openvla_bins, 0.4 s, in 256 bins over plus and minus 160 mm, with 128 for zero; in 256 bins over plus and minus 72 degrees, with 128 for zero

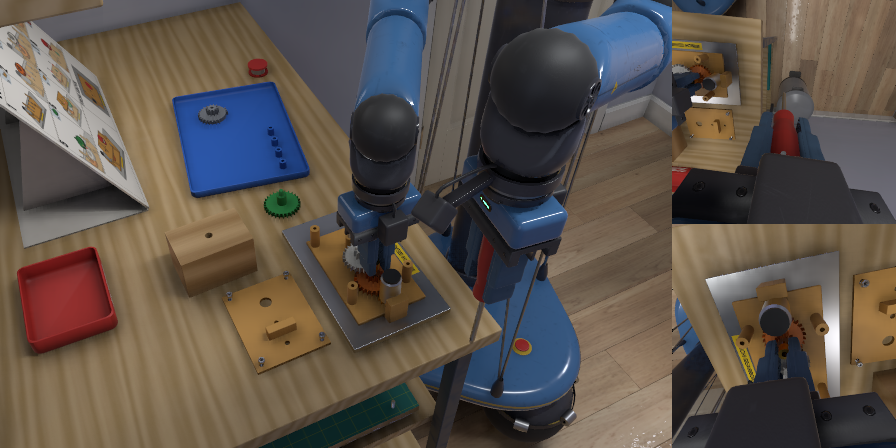R 53 50 873, 0 70 71, -89 32 -31, 12. L 151 51 632, -1 70 71, 34 67 -66, 27. Base. Camera 723, 0 -70 -72

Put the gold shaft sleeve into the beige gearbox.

128 134 134 128 128 128 1 128 128 128 128 128 128 1 128 128 128
